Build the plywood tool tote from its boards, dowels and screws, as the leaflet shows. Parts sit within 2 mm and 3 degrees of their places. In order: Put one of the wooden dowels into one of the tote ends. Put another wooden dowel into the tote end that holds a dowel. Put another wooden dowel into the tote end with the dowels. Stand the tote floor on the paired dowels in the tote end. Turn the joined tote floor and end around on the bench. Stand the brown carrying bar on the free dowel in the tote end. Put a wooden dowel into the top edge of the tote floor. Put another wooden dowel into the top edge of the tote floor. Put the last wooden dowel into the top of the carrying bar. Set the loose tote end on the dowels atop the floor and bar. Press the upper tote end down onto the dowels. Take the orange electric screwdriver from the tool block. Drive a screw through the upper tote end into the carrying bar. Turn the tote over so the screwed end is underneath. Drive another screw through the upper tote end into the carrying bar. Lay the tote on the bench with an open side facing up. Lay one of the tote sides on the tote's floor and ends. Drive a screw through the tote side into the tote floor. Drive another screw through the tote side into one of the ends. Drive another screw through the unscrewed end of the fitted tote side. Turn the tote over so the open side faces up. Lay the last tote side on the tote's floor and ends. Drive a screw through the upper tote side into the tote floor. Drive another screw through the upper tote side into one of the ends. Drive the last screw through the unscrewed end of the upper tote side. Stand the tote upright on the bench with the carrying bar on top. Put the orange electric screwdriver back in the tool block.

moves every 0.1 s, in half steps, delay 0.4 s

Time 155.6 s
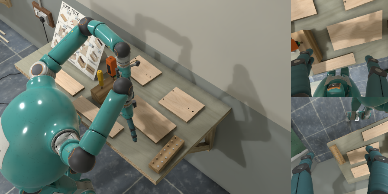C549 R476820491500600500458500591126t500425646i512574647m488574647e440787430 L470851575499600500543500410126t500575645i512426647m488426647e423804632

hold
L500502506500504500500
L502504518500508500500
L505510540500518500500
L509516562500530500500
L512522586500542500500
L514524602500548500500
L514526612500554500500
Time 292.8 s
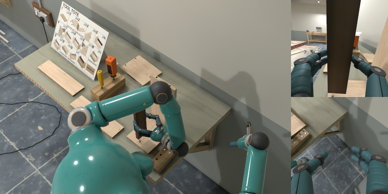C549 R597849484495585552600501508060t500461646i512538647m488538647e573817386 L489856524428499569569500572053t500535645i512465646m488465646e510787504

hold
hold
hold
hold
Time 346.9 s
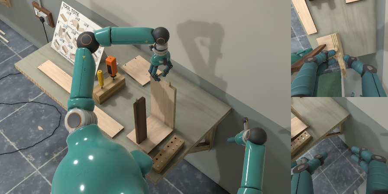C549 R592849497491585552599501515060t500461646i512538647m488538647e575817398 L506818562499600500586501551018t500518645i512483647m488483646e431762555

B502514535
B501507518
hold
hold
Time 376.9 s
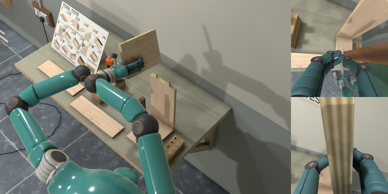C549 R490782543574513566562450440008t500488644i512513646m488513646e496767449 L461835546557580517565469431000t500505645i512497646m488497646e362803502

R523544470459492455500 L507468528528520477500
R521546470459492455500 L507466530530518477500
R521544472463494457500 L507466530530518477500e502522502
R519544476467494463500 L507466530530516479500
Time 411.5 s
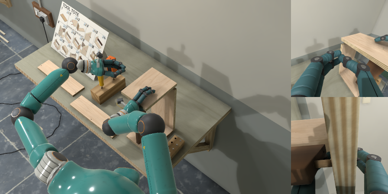C549 R501816529571497571500400496040t500473645i512529646m488529646e501769450 L467813564593531517518500402000t500505645i512497646m488497646e364819503

R496500494
R488502488
R478502478
R471502469
R463502461e468490489
R459502457e452486481
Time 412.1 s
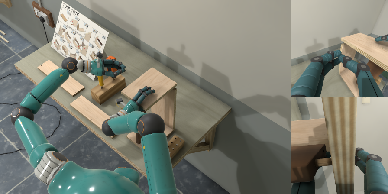C549 R500816528571497571500400496041t500471646i512528647m488529647e500768450 L467813564593531517518500402000t500505645i512497646m488497646e364819503

R457502455e454488481
R459500457e462494485
R463506463e462496485
R471502471500502498500e462492481
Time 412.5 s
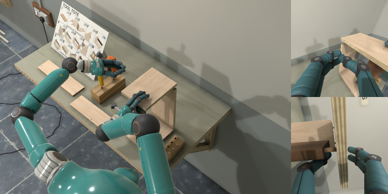C549 R493817521571497571500400496041t500471646i512528647m488529647e494766448 L467814564593531517518500402000t500505645i512497646m488497646e364819503

R480502478e472496487
R488500488500500500500
R496500494
hold
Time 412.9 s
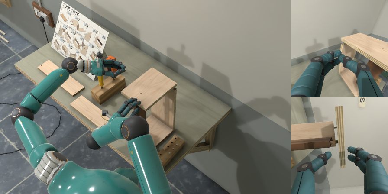C549 R485817513571497570500400496041t500471646i512528647m488529647e485764444 L467814564593531517518500402000t500505645i512497646m488497646e364819503

hold
R500500502
hold
hold
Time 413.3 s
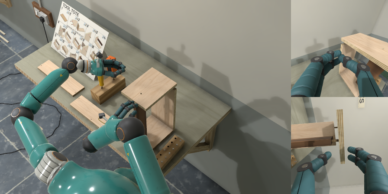C549 R483817511571497571500400496041t500471646i512528647m488529647e484764443 L467813564593531517518500402000t500505645i512497646m488497646e364819503

R500500500
Rt500503500i500497500m500497500
R502496498496498502500t500506500i500495500m500495500
R504492494490496504500i500495500m500495500
R510486488482494508500t500506500i500495500m500495500
R516478480472490513500t500506500i500495500m500495500
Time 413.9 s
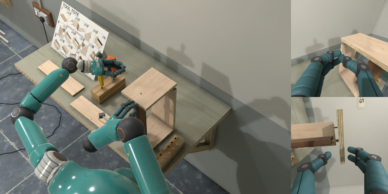C549 R483817511571497570500400496039t500471646i512528647m488528647e484764443 L467813564593531517518500402000t500505645i512497646m488497646e364819503

R521468474460486517500t500506500i500495500m500495500
R525464471452482519500t500506500i500495500m500495500
R527462469450480521500t500506500i500495500m500495500
R527462469448480521500t500506500i500495500m500495500
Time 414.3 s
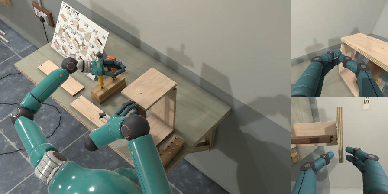C549 R485815508567511573506401509026t500479646i512522647m488522647e492756441 L467813564593531517518500402000t500505645i512497646m488497646e364819503

R527462471448482521500t500506500i500495500m500495500
R527462471448482521500t500506500i500495500m500495500
R527462471448480521500t500506500i500494500m500495500
R527462473448480523500t500505500i500494500m500494500
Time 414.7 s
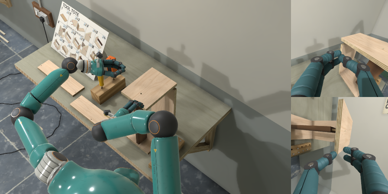C549 R490808502552547572517412545013t500486646i512516647m488516647e517743432 L467813564593531517518500402000t500505645i512497646m488497646e364819503

R527464473448482521500i500494500m500494500
R527464473446480521500i500495500m500494500
R527464473448480521500t500507497i500495498m500495498e538522501
R527466475448480521500t500514493i500489495m500490495e522520508
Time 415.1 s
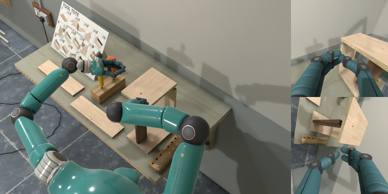C549 R495800495532578554521439576000t500493646i512509647m488510647e539743425 L467813564593531517518500402000t500505645i512497646m488497646e364819503

R523470476454482519500t500516491i500487494m500488494
R520478482460484515500t500513492i500489495m500490495
R514484486470488511500t500507496i500494497m500494497
R508488492482494506500t500502499i500498499m500498499
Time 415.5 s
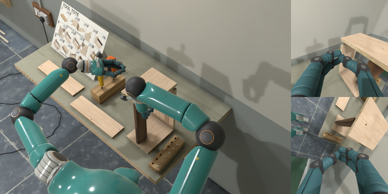C549 R501793488511597523516476596000t500497645i512505646m488505646e547747424 L467813564593531517518500402000t500505645i512497646m488497646e364819503

R504494496492498502500t500499500i500501500m500501500
R502498498
hold
hold
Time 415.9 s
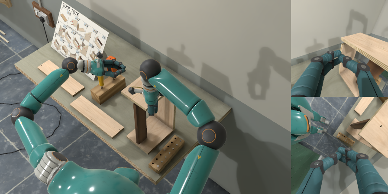C549 R503789485500600502508498600000t500498644i512504646m488504646e548751428 L467814565593531517518500402000t500505645i512497646m488497646e364819503

hold
Ri500499500m500499500
B500501499
B502505496
Rt500502499i500498499 B504511491
B506517485
B509522480
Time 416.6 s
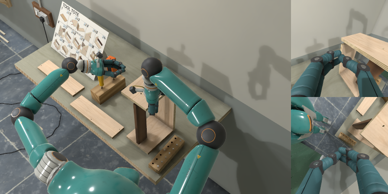C549 R504789484500600501508499600000t500496644i512505646m488505646e548751428 L467813564593531517518500402000t500505645i512497646m488497646e364819503

Rt500502500 B511527476
B512530473
B513533470
B513535469
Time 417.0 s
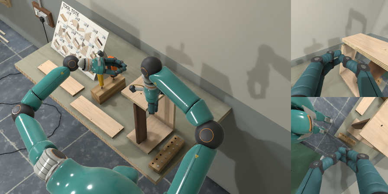C549 R503789487500600501511499599000t500496644i512505646m488505646e544751430 L469813568594531514515500401000t500505645i512497646m488497646e364819512

Rt500501499 B513536469
B514535469
B513533471
B512530473
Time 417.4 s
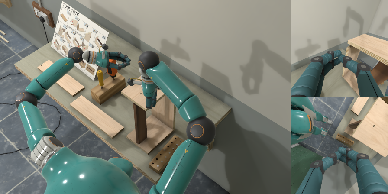C549 R501789494500600501519499598000t500497645i512505646m488506646e537751434 L474813578595531506507500400000t500505645i512497646m488497646e365819532

B511526476
B509522479
B506518484
B504512490
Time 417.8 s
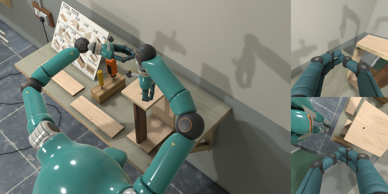C549 R499789503500600501528499596000t500497645i512505646m488505646e530751439 L480814589595531498498500400000t500505645i512497646m488497646e367819552

B502506495
B501503497
B500506495
B501511491
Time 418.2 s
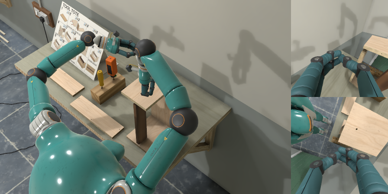C549 R499789508500600500534500594000t500497645i512505646m488505646e526751442 L484814595595531492492500400000t500505645i512497646m488497646e369819563

B502518486
B503524481
B503529477
B503531475
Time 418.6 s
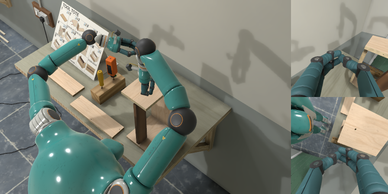C549 R499789508500600501535499594000t500497645i512505646m488505646e525751443 L486813595595531491490500400000t500505645i512497646m488497646e369819566

B504533473
B504535471
B504536471
B504536471
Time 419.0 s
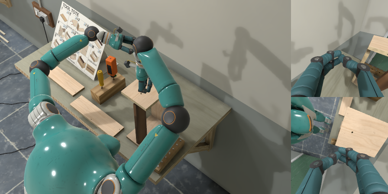C549 R496789513500600501541499591000t500497645i512505646m488505646e518751446 L488814601594531485485500401000t500505645i512497646m488497646e370819579

B505535472
B504533473
B503529476
B503525480
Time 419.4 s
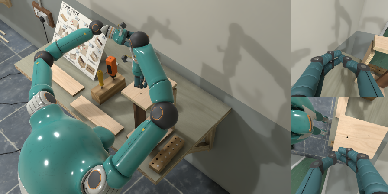C549 R492789520500600501548499588000t500497645i512505646m488505646e508751451 L492813608592531477476500403000t500505645i512497646m488497646e373819596

B502520484
B501515488
B501509492
B501504496
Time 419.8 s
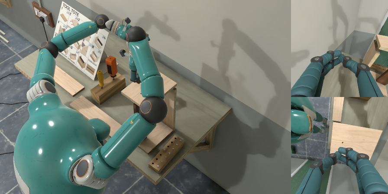C549 R490789526500600500555499584000t500497645i512505646m488505646e501751456 L496814614590531470469500405000t500505645i512497646m488497646e377819611

hold
hold
hold
hold
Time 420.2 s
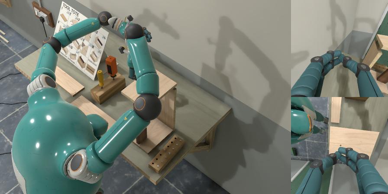C549 R488789529500600500558499582000t500497645i512505646m488505646e498751458 L498813616589531467466500406000t500505645i512497646m488497646e378819616

hold
hold
hold
hold
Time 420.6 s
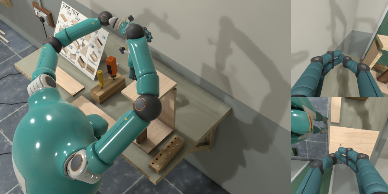C549 R489789528500600500558499582000t500497645i512505646m488505646e498751458 L498813616589531467466500406000t500505645i512497646m488497646e378819616

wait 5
R500502500 L506498490498502506500
R500506500 L515498476496504512500
R502512498 L531494453493508524500
R504518498 L545494431489512536500
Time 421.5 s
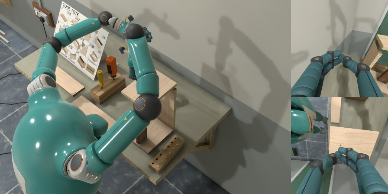C549 R489789529500600500558499582000t500497645i512505646m488505646e498751458 L498813616589531467466500406000t500505645i512497646m488497646e378819616

R504522498500498500500 L554490413489512546500
R502526500 L556490401493512552500
R502528500 L550486395499510556500
R502532498 L540484393505506558500
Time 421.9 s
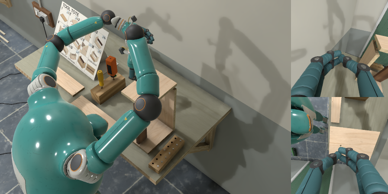C549 R489791528500600500558499582000t500497645i512505646m488505646e499752457 L503813609583541462462492408000t500505645i512497646m488497646e389814616

R504534498500498502500 L530482393515502558500
R504534498 L520480398523498558500
R502532498 L510476408529492553500
R500528498 L500472418533486547500
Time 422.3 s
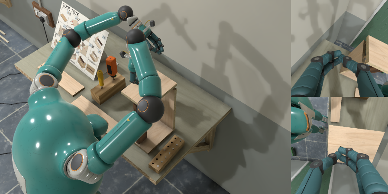C549 R489797528501600500557500582000t500497645i512505646m488505646e501754457 L513811587558567454462473412000t500505645i512497646m488497646e415801610

R500524500 L494472426537482541500
R500518500e502500498 L493478434537482537500e558430407
R500516500 L493492450531486529500e540442421
R500512500 L493504464522490522500e525462441
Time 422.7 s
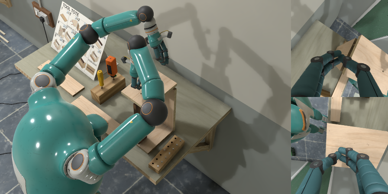C549 R490804528500600500556500583000t500497645i512505646m488505646e504757456 L516807567526592470476476406000t500505645i512497646m488497646e436783593

R500508502 L496516480512494512500e509480470
R500506502 L500524492506498504500e502496492
R500506502 L500522500
R500504500 L500516500500500500500
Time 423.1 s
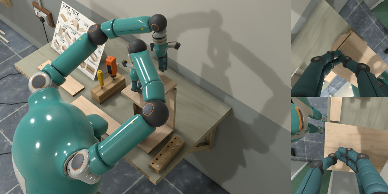C549 R490808528500600500556500583000t500497645i512505646m488505646e505757456 L514804555504600496491496400000t500505645i512497646m488497646e445771576

hold
hold
L500500500
hold
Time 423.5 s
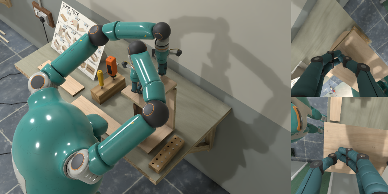C549 R490809528500600500556500583000t500497645i512505646m488505646e505758456 L513808553500600500493500400000t500505645i512497646m488497646e445771576

hold
hold
R500502500 L500502500
R500510500 L500510500
R500520500 L500520500
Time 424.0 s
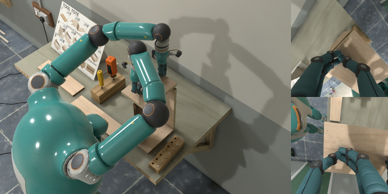C549 R490809528500600500556500583000t500497645i512505646m488505646e505758456 L513809553500600500493500400000t500505645i512497646m488497646e445772576

R500526500 L500526500
R500530500t500514493i500489495m500489495 L500526502
R500530500t500526483i500480489m500480489 L502528502t500492496i500507497m500507497
R502530502t500531477i500475485m500475485 L502530502t500484491i500513493m500513493
R502530500 L502532502t500481489i500517492m500516492
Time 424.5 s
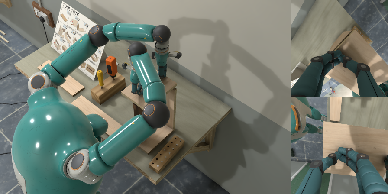C549 R490811528500600500556500583000t500496644i512504646m488505646e506759455 L513812553500600500493500400000t500505645i512497646m488497646e445773577

R500530498t500524481m500479488 L502532502m500514493
R498528496t500521483i500484490 L502534500i500515493
R496528494t500519485i500486492m500483492 L502534500i500514493
R496530494t500518486 L502536500
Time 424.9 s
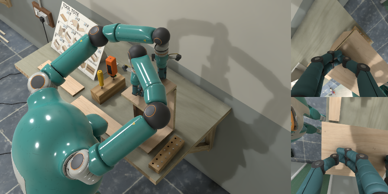C549 R490815529500600501556499583000t500507639i512496641m488498641e507760456 L513815553501600500493500400000t500503643i512499645m488499644e445775578

R498532494t500516488m500484493 L504536500
R498534494 L504536500
R496534492i500488493 L504538500
R496536492 L504540500
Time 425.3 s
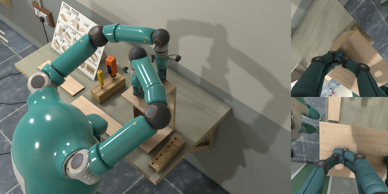C549 R490817529500600501556499583000t500511637i512493640m488497640e507761456 L513817553501600500493500400000t500502643i512499645m488500644e445775579

R496538492 L504542500
L504538500
R496534490m500486495 L504536500
R496532490i500489495 L504534500
hold
L502532500
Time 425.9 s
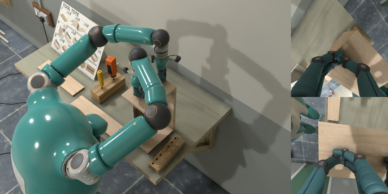C549 R491818529501600501556498583000t500512637i512492638m488496638e507762456 L513817553501600499493499400000t500502642i512499644m488500644e445776579

hold
Rm500486495
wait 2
R496530490 L504510500500500502500
L502514500
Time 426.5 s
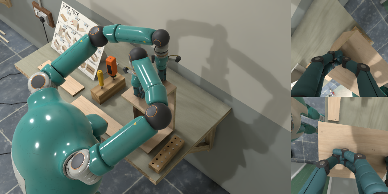C549 R491818529500600501556499583000t500512637i512492638m488496638e507762456 L513817553501600500493500400000t500502642i512499644m488500644e445776580

L502502498502500502500
L502486498
L502470498i500513493
L502462500
L502474500
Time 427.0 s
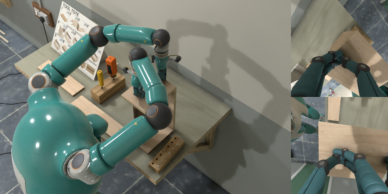C549 R490818529500600501556499583000t500513637i512492638m488496638e508762456 L513817553500600500493500400000t500502643i512500645m488500644e445776579

L502486500
hold
L502502500
hold
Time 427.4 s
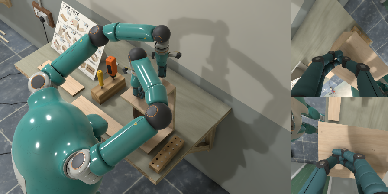C549 R490818529501600501556499583000t500512637i512491638m488495638e507762456 L513810553500600500493500400000t500502643i512499645m488499645e446772576

Lt500486492i500511494m500512494
Lt500492496i500506497m500506497
Lt500499499i500501500m500501500
L504508500t500502501i500498501m500498501
L504510500t500502500
L504510500
hold
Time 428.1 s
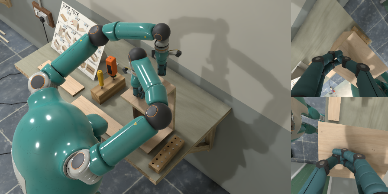C549 R490818529501600501556499583000t500512637i512492638m488495638e507762456 L513809553500600500493500400000t500503644i512499645m488499645e445772576

Lm500499500
hold
hold
Lt500504502i500496502m500496502
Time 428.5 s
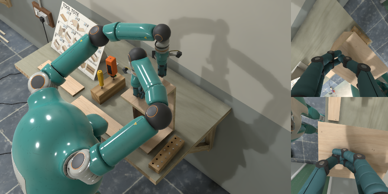C549 R490818529501600501556499583000t500512637i512491638m488494638e507762456 L513810553500600500493500400000t500505644i512497646m488497646e446772576

Lt500518506i500479506m500481505
Lt500545508i500458507m500455507
Lt500557502i500446502m500445503
Lt500546498i500453497m500448496
Lt500530493i500470495
Lt500515495i500481495m500483495
Lt500509496i500490496
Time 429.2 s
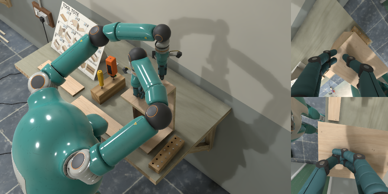C549 R490818529500600501556499583000t500512637i512491638m488495638e507762456 L513810553500600500493500400048t500535652i512469653m488468653e446772576

Lt500504498m500498498
R498530494i500490495 L498502504500498500500t500492500i500507499m500508499
R498528494 L488500512500496500500t500487500i500511499m500512499
R498526494 L473500527500490500500t500487500i500511499m500510499e469492535
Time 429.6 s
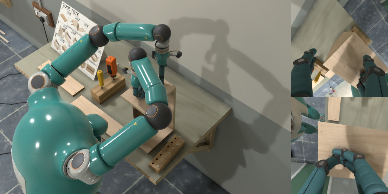C549 R490818529500600501556499583000t500512637i512491638m488494638e507762456 L513810553500600500493500400126t500574646i512429649m488427648e446772576

R498522494 L453498543498482500500t500491499i500510499m500511499e449482549
R498518494 L435498559498474500500t500493500i500511500m500512500e431484563
R498512494 L421498572498470500500t500494500i500512500m500512500e417492572
R498506494 L416506582498466500500t500494500i500512500m500511500e411502572
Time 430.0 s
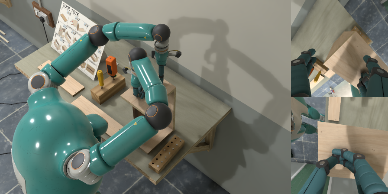C549 R490818529500600501556499583000t500512637i512491638m488494638e507762456 L511810555500600500495500400112t500566646i512436647m488436647e443772580

R500498496t500483508i500513507m500511507 L416510584498466500500t500494500i500505500m500505500e407506564
R500488498i500512507m500510507 L418516584498466502500t500493500i500504500m500504500
R500480500 L422526588498466502500t500492500
R502474502t500487506 L426534588500466502500t500498500i500506500m500506500
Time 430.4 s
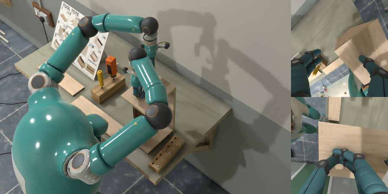C549 R490817528500600500556500583000t500512637i512492639m488495639e507762456 L497810568501600499515499401090t500556646i512449647m488450646e426770595

R502470504m500507504 L426540586500468502500i500501500m500501500
R502468502 L426548582500470502500t500499500i500502500m500502500
R500466502t500487506m500508504 L426554580500472502500t500488500i500508500m500507500
R500468500 L430560573500472502500t500497500i500499500m500499500e418520514
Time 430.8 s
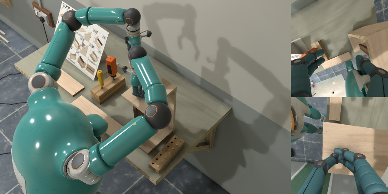C549 R490814528500600500556500583000t500507639i512494642m488497643e506760456 L479813587501600499540498408076t500548646i512454647m488455646e406773606

R500470502i500511505 L433562567500474502500e426516508
R502474502t500487505m500509504 L443564557502480500500e440524507
R502478500 L457568545500486502500
R502480500 L475562529500490502500
